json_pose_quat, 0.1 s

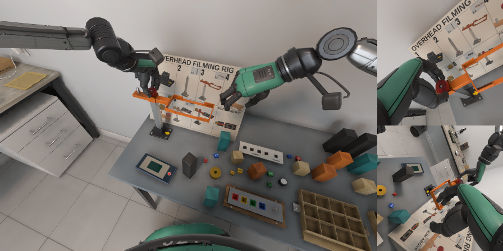R 425 -181 264, 33 3 -94, -1 100 3, 48, tips 15 16 124, 23 78 126, 6 79 125, -10 40 66, -21 40 59. L 543 79 241, 0 0 -100, -93 37 0, 27, tips 16 -26 124, 23 -68 125, 6 -68 125, -10 -43 56, -22 -41 51. Base. Head -5 46. Camera 115 -7 565, 63 -6 -77, -9 -100 1
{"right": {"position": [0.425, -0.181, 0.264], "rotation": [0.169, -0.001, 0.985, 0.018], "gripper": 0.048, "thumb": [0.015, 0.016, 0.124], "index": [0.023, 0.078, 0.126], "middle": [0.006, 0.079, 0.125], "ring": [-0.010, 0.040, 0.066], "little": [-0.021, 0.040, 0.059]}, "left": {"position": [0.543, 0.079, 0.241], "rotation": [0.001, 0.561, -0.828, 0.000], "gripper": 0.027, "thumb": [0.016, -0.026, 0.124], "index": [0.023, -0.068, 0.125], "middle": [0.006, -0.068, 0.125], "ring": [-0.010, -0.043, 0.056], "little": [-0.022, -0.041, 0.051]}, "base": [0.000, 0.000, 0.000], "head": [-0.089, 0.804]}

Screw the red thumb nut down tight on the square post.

{"right": {"thumb": [0.015, 0.015, 0.124], "ring": [-0.010, 0.040, 0.065]}, "left": {"position": [0.544, 0.080, 0.242], "rotation": [0.003, 0.413, -0.911, 0.003], "gripper": 0.012, "thumb": [0.014, -0.035, 0.122], "index": [0.023, -0.064, 0.124], "middle": [0.006, -0.064, 0.124], "little": [-0.021, -0.041, 0.052]}}
